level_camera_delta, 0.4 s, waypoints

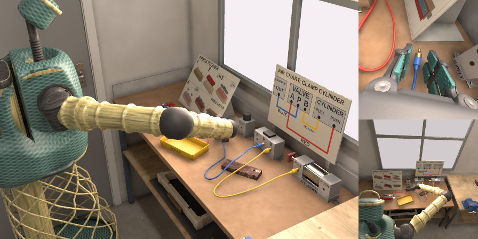R 158 1076 1730, -7 60 80, 100 0 8, 34. Camera 1109, -2 49 87, 100 5 0

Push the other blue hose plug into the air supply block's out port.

R499499500500500500466
